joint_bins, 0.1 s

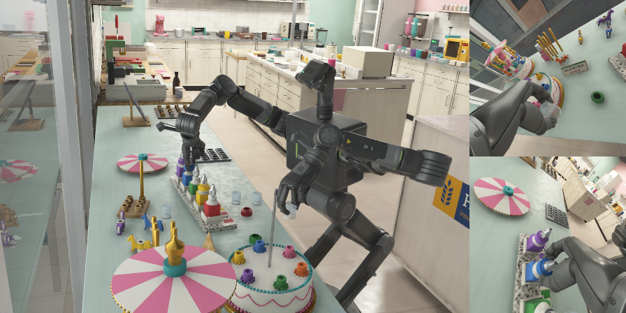R joints 128 13 -130 68 124 -113 169, 514 -199 112, 1 -1 -100, -65 -76 0, 31, tips 14 23 124, 24 69 125, 6 70 125, -10 43 56, -22 42 51. L joints 137 69 -109 113 83 -76 47, 485 330 164, 0 0 -100, -100 -6 0, 26, tips 15 -26 124, 24 -67 125, 6 -68 125, -10 -43 56, -22 -41 51. Torso joints 216. Base. Camera 1279 1146 724, -55 -76 -35, -82 57 5

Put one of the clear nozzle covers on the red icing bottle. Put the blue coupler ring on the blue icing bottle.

133 122 111 124 145 133 126 44 126 121 130 129 131 129 128 132 129 128 128 128 128 128 128 128 128 128 128 128 128 128 31 128 128 128 128 128 128 128 128 128 128 128 128 128 128 128 128 128 128 128
